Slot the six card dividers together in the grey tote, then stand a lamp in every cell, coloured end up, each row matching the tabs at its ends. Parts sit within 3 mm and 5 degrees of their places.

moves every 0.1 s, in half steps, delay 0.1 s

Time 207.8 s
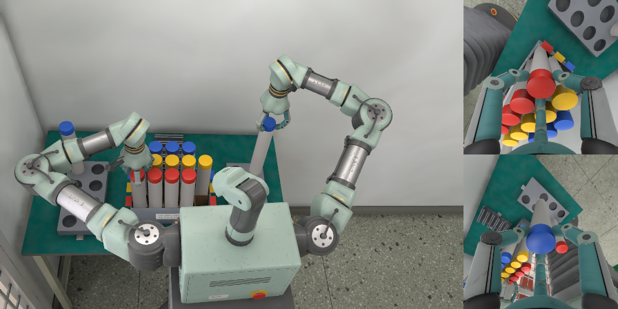C553 R560773486500600500524500403041t500472646i525514646m474515646e622720453 L459806448500600500405500532045t500531646i526485646m472485646e400760412

R332500489 L499460499
R337504474 L493440502500504500500
R351506465 L483432509500510500500t500502500i503498500m498499500
R380506462 L457448526500526500500t500503500i504498500m498498500
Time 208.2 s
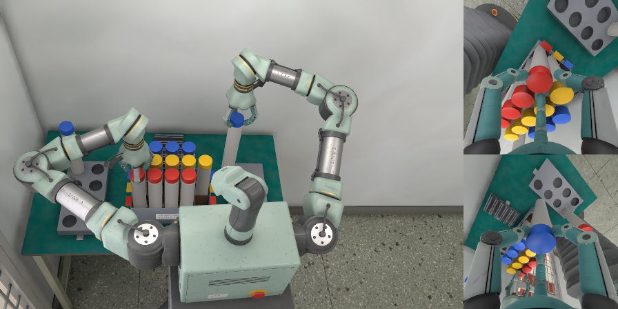C553 R533773486501600500524499403041t500472646i525514646m474515646e598719460 L458801449500600500405500533049t500533646i527484647m471484646e400757412

R409506467 L429470546500542500500t500503500
R442502478 L396488568500562500500
R467500486 L371496583500574500500
R485498492 L358498592501584501500m499500500
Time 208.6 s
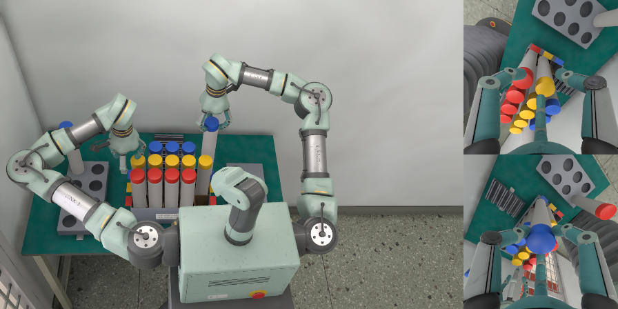C553 R515774481501600500524500403041t500472646i525514646m474515646e582720461 L447795456500600500414501552056t500536647i531482647m469482647e398751409

L352500596501586501500
L351498594501588501500
L352498593501588501500
L359498588503584503500
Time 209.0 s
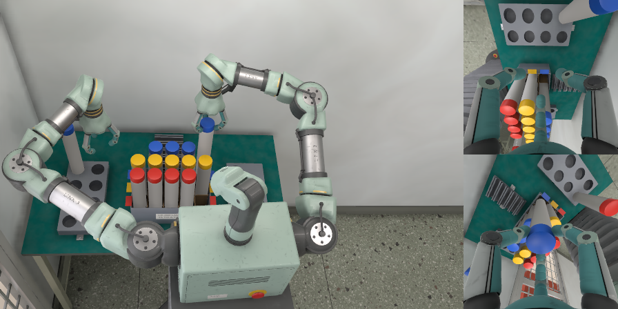C553 R512774480500600500524500403041t500472646i525514646m474515646e580720461 L423795472501600499448501586057t500536647i531482647m468482647e398747407

L371498580503576503500
L396498565503562503500
L422496551503548503500
Rm526487487 L451496534503532503500
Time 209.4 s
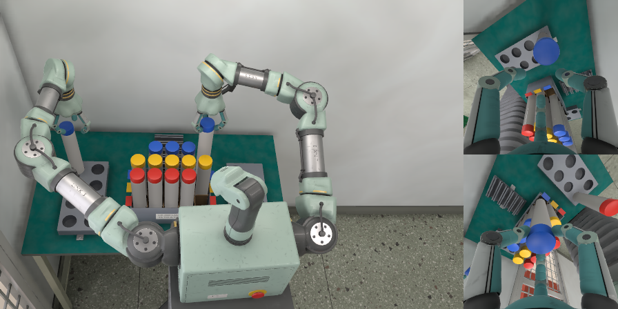C553 R512774480500600500524500403041t500472646i525514646m474515646e581720461 L400796486501600499491501600057t500536647i531482647m468482647e403743416

L473496518501520501500
L488496508500510503500
hold
hold
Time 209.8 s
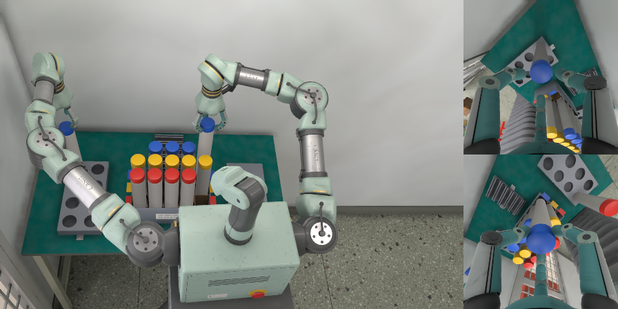C553 R512774480500600500524500403041t500472646i525514646m475515646e581720461 L393796491501600500506500600057t500536647i531482647m468482647e408742422

hold
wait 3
R506498497 L507496495
hold
hold
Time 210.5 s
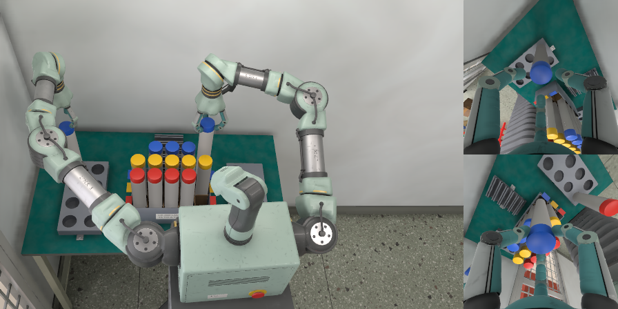C553 R512774480500600500524500403041t500472646i525514646m475515646e581720461 L393796492500600500506500600057t500536647i531482647m468482647e408742422

hold
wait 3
R503508497 L504516496
R504518496t500519492i474487486 L504534496
R504534496 L504550496
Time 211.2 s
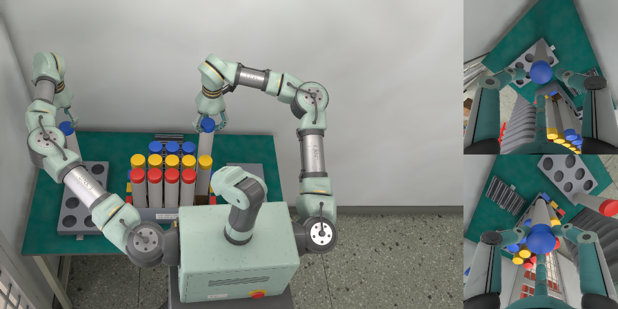C553 R513775480500600500524500403041t500472646i525514646m475515646e581720461 L393796491500600500506500600057t500536647i531482647m468482647e408743422

R503546497 L503552497t500496500i496502500m504502500
R501568499 L503540497t500495500
R501586499 L504526498t500495500i496502500m504502500
R503604497 L504512496t500495500i496503500m504502500
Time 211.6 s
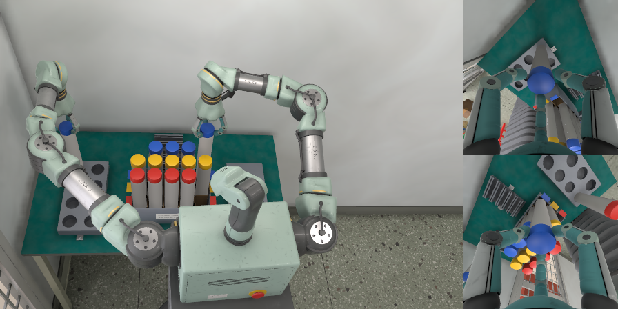C553 R513782480500600500524500403041t500472646i524514646m474515646e582725463 L393805491500600500506501600051t500533646i529483647m471483647e407747422

R504610496 Lt500495500i496503500m504502500
R504592496 L504498496t500495500i496503500m504502500
R503566497 Lt500493498i490505497m509505497
R501540499 Lt500485494i480511491m519511491
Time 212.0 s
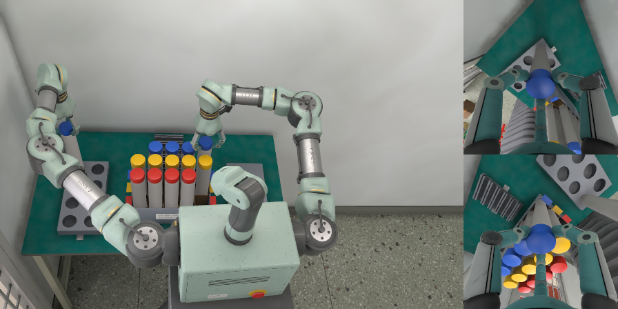C553 R513800480500600500524500403041t500472646i524514646m474515646e582736466 L393806491500600500506500600044t500529647i526485647m473484647e407748421

R501524499 L503496497t500479490i472516485m527516485
R503514497 L503480497i473515485
R503508497 L503458497
L506420497
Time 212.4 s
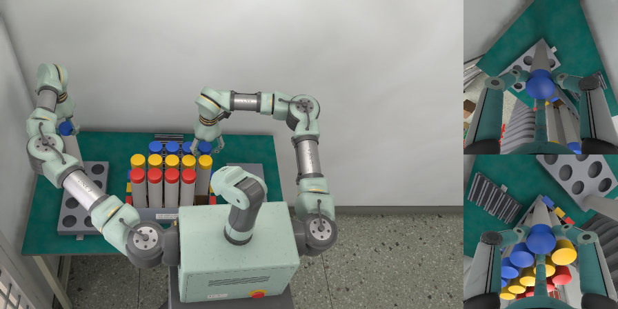C553 R512806480500600500524500403041t500472646i524514646m474515646e582740467 L393806491500600500506500600041t500527646i525485646m474485646e407748421

L507388495i474515486
L515366495
Rt500514495i480489491m520490491 L529362491
Rt500505499i493496498m507496498 L567378485
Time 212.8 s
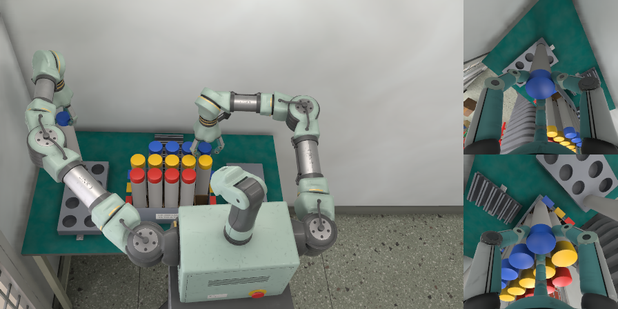C553 R513807480500600500524500403041t500472646i524514646m474515646e582740467 L394791491500600500506500600041t500527646i525485646m474485646e409740422

Rt500499500i501500500m499500500 L606402477500500500500
R503496497t500498500i502501500m498501500 L643438473
R503494497t500497500i502502500m498502500 L661466470
R503480497m498501500 L671488471
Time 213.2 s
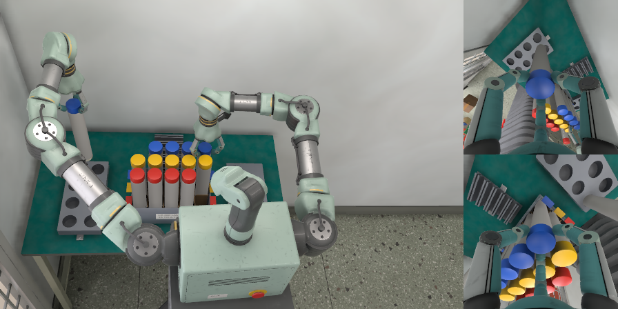C553 R513807480500600500524500403045t500470646i526515646m473516646e582740467 L408774489500600500506500600041t500527646i525485646m474485646e410729419

R503464497i501501500m499501500 L673498470
R507442495501504501500t500498500i502501500 L668504463
R512432489501510501500t500496500i504502500m498501500 L655504454e516520528
R527442476500526500500t500496500 L628504451
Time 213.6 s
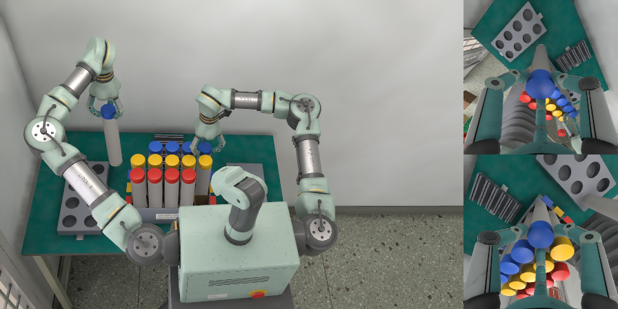C553 R513802480500600500524500403049t500468646i528517646m471517646e582737467 L437773484499600500506500600041t500527646i525485646m474485646e411729420

R546464461500542500500m498501500 L598504457m527514486
R565486443500562500500 L563502468
R581496431500576500500t500499500 L540500480
R591500423500586500500 L521500489
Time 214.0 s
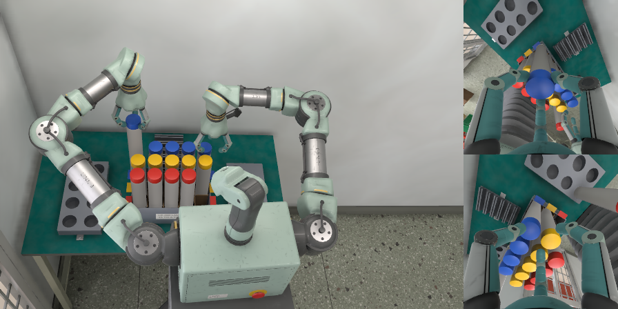C553 R519795475500600500503500400056t500464646i531518646m469518646e589733466 L455774477499600500506500600041t500527646i525485646m474485646e413732423

R595500421499590501500
R595500419497590500500
R594500420497590500500 L503496497
R589500422499588499500
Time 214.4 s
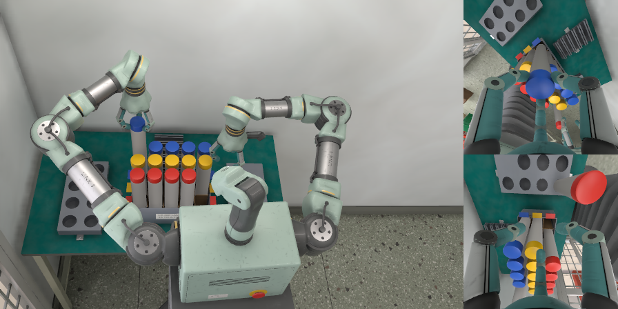C553 R534795462499600501454500411057t500463646i531519646m469518646e605736465 L457774476500600500506500600041t500527646i525485646m474485646e413732424

R583500429499582499500
R568500443499566499500
R551500455499550499500
R532500470499532499500
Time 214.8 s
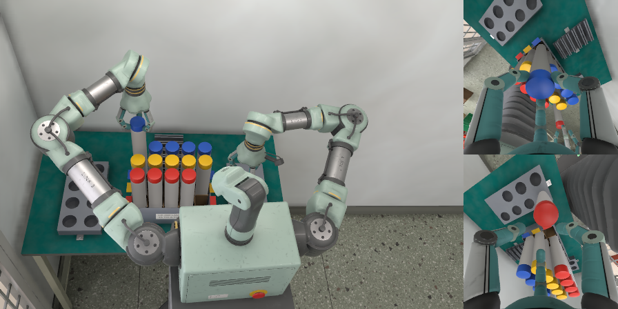C553 R548796450500600500418500442057t500463646i531519646m469518646e617740462 L457774476500600500506500600041t500527646i525485646m474485646e413732424

R520498481500520500500
hold
R505498494500504500500
hold
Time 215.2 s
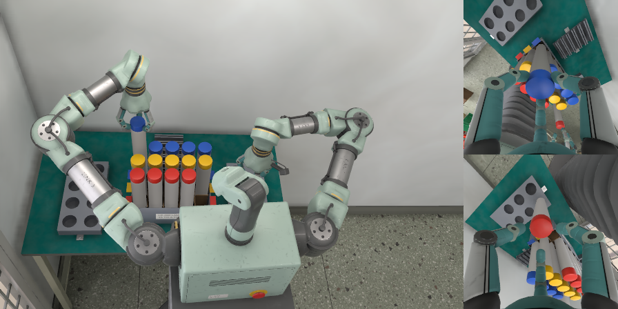C553 R552796446500600500411500455057t500463646i531519646m469518646e621742460 L457774476500600500506500600041t500527646i525485646m474485646e413732424

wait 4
R499496499 L500498497
hold
hold
R500498497
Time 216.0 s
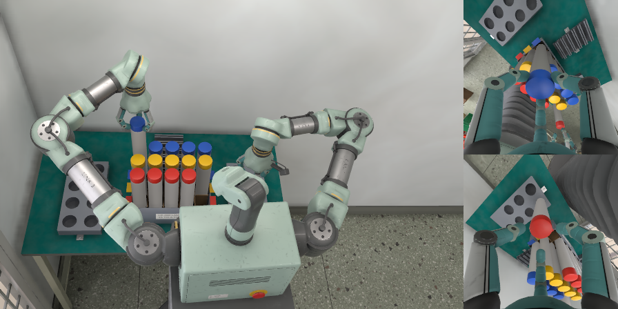C553 R552796446500600500410500456057t500463646i531519646m469518646e620742461 L457774476500600500506500600041t500527646i525485646m474485646e413732424

L501496499
hold
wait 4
R503516497 L501508496
R503534497 L501518496
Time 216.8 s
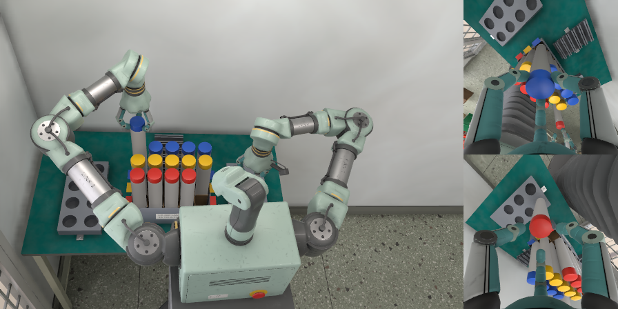C553 R552796446500600500410500456057t500463646i531519646m469518646e620742461 L457774476500600500506500600041t500527646i525485646m474485646e413732424

R503550497 L498534496
R503552497t500503500i497498500m503498500 L500546497
R500540497t500504500i496497500 L500570497
R500528497t500504500m504498500 L501590499
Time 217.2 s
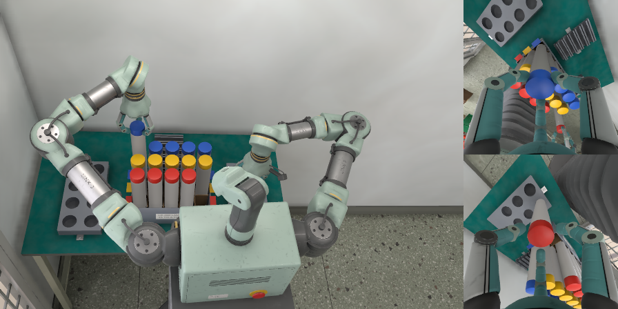C553 R552804446500600500410500456054t500465646i530518646m470517646e620747461 L457781476500600500506500600041t500527646i525485646m474485646e412736424

R500514497t500504500i496498500m503498500 L501604499
Rt500504500i496498500m503498500 L501606499t500482492i473514485m528513486
Rt500504500i496498500m503498500 L501586499
Rt500499500i500499500m500500501 L501562496
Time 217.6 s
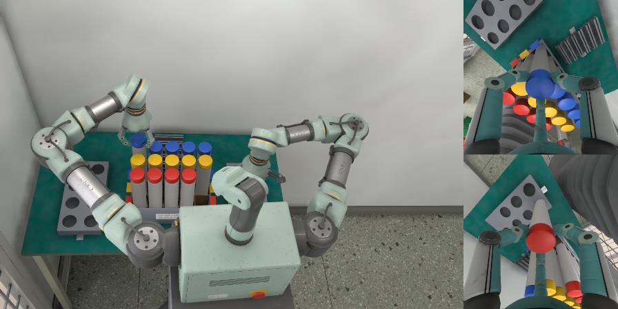C553 R552807446500600500410500456045t500469646i526515646m473515646e620749462 L457798476500600500506500600041t500527646i525485646m474485646e410746424

Rt500507497i490494496m510494496 L501536496
R503496497t500516494i480488491m520488491 L503522497
R503484497t500522491i474485486m526485486 L501512499
R503462497 L501508499
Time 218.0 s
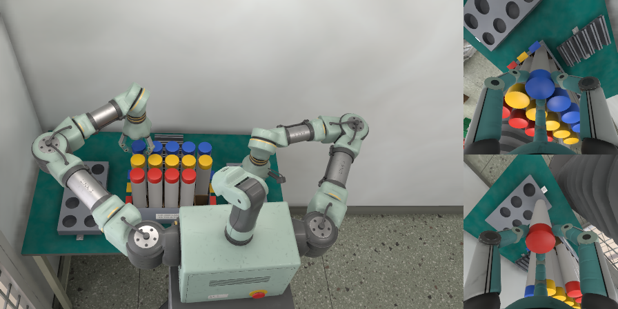C553 R552807446500600500410500456042t500470646i524514646m475514646e620749462 L457805476500600500506500600041t500527646i525485646m474485646e409751424

R501424499
R501390499
R500362497
R496354499 L503498497t500486495i479511490m521511491
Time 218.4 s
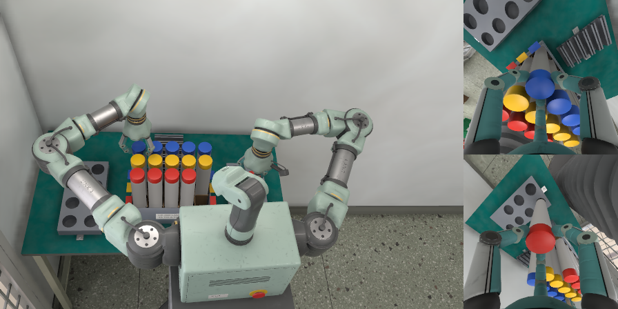C553 R552794446500600500410500456041t500471646i524514646m475515646e620743461 L456807476500600500506500600041t500527646i525485646m474485646e409752424

R479372505 Lt500495499i492504498m508504498
R456402516 L503496497t500501500i501500500m499500500
R418442531 Lt500502500i502499500m498499500
R383476540 L499492499t500503500i502499500m498498500
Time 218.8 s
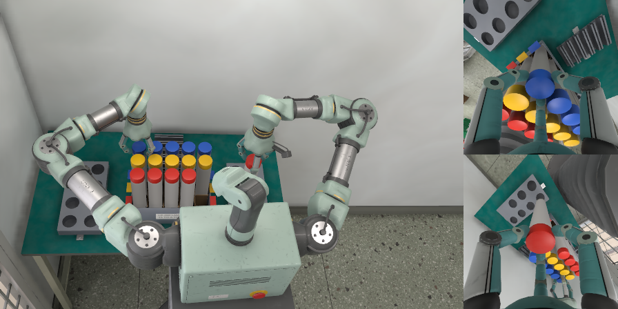C553 R548774448500600500410500456041t500471646i524514646m475515646e617728458 L457806476500600500506500600044t500529646i526484647m473484647e409752424

R363498530 L499478499t500503500i502498500m498498500
R359506513 L497458497
R381508498 L490436496
R409506491 L473422494t500503500i503499500m498499500
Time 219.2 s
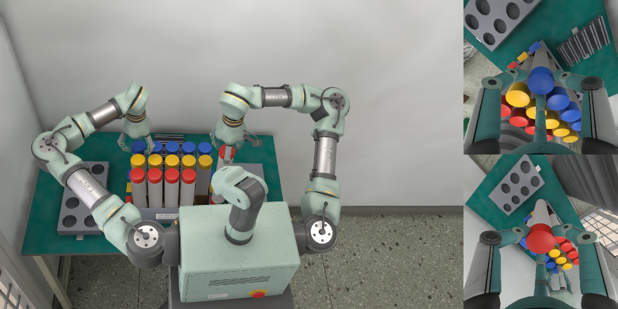C553 R525773453501600500410500456041t500471646i524514646m475515646e597724462 L456803476500600500506500600050t500532646i528483647m471482647e409751424

R443502492 L432426492t500512500i510495500m491495500
R470500494 L392438491t500520500i517491500m484491500
R487500496 L357450492t500526500i522488500m478488500
L347454491t500520500i518490500m482490500
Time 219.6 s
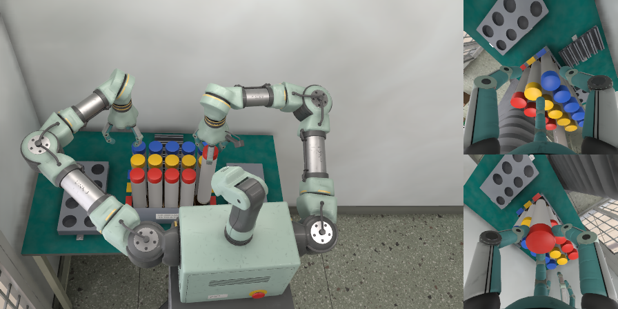C553 R515774452500600500410500456041t500471646i524514646m475515646e584724463 L443791475500600500506500600078t500547647i540477647m460476647e406743419

L364460490
L392468491
L430478494
L460486496
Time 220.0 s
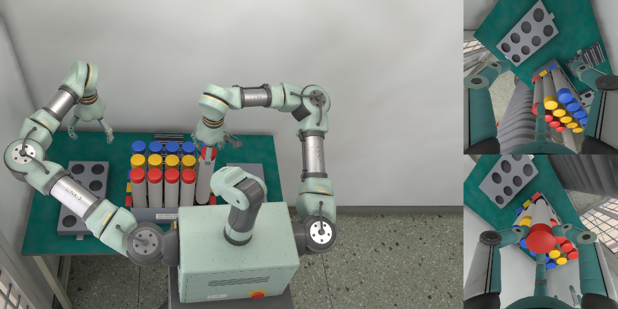C553 R514774452500600500410500456041t500471646i524514646m475515646e583725463 L421786475501600500506500600109t500563647i554469647m446468647e400739409

R504496498t500520492m524484487
hold
L500496497
hold
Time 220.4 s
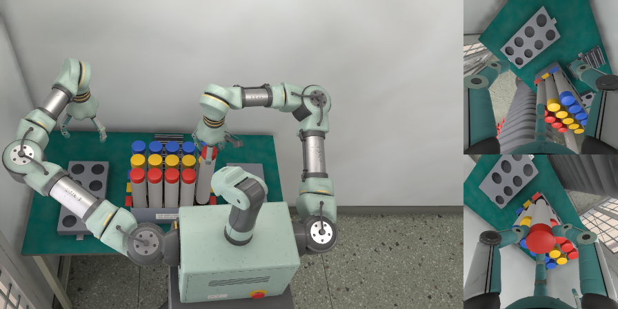C553 R515774452500600500410500456041t500471646i524514646m475514646e583725463 L417785475500600500506500600110t500563647i554469647m446468647e399738407

hold
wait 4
R504498498 L504496498
R506498497
hold
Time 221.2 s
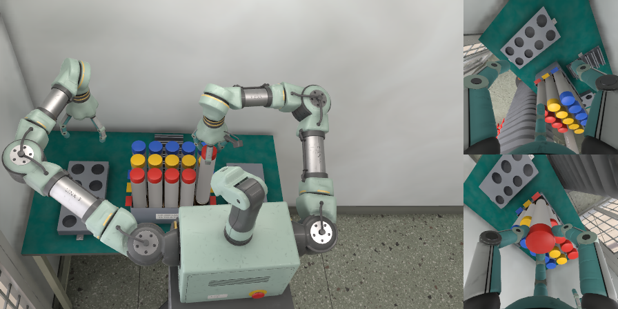C553 R515774452500600500410500456041t500471646i524514646m475514646e583725463 L417784475500600500506500600110t500563647i554469647m446468647e399738407

L504496498
hold
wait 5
R504506498
R504518498
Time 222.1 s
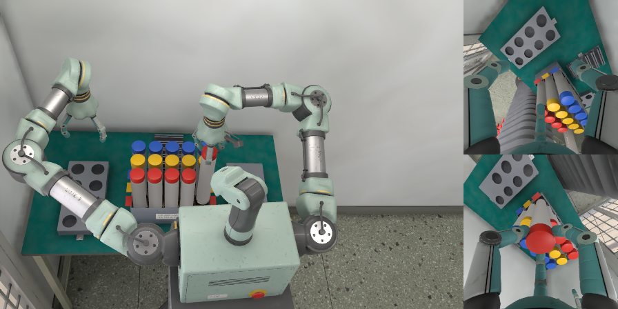C553 R515774452500600500410500456041t500471646i524514646m475514646e584725463 L417784475500600500506500600110t500563647i554469647m446468647e399738408

R504534498
R503548497
R503568497
R503588497
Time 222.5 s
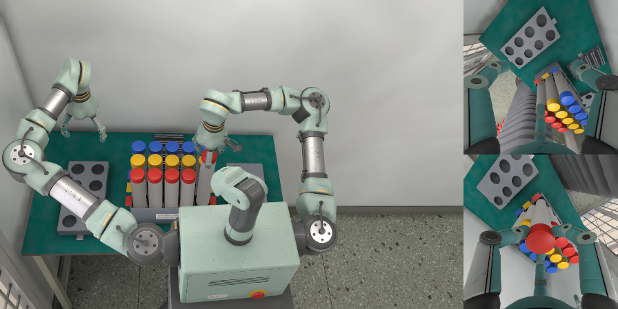C553 R515781452500600500410500456041t500471646i524514646m475514646e584728464 L417784475500600500506500600110t500563647i554469647m446468647e399738408

R503604497i477485488
R503608497
R503590497
R503564497
